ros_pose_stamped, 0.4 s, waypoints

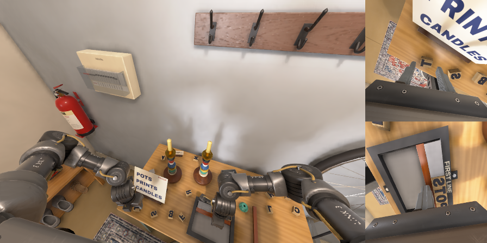R 326 -113 45, 0 0 -100, 99 -15 0, 0. L 290 303 54, 0 -1 -100, 15 -99 1, 52. Base. Camera 133 18 822, 75 15 -65, 19 -98 0
right_pose: {position: {x: 0.3255, y: -0.1128, z: 0.0452}, orientation: {x: -0.760, y: -0.650, z: 0.000, w: 0.001}}
right_gripper: {position: 0.0000}
left_pose: {position: {x: 0.2900, y: 0.3033, z: 0.0544}, orientation: {x: 0.997, y: 0.073, z: 0.001, w: 0.003}}
left_gripper: {position: 0.0517}
base: {forward: 0.0000, left: 0.0000, turn_left: 0.000}

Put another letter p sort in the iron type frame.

right_pose: {position: {x: 0.4127, y: -0.2192, z: 0.0672}, orientation: {x: -0.698, y: -0.716, z: 0.000, w: 0.001}}
right_gripper: {position: 0.0516}
left_pose: {position: {x: 0.2902, y: 0.3026, z: 0.0545}, orientation: {x: 0.997, y: 0.073, z: 0.001, w: 0.002}}
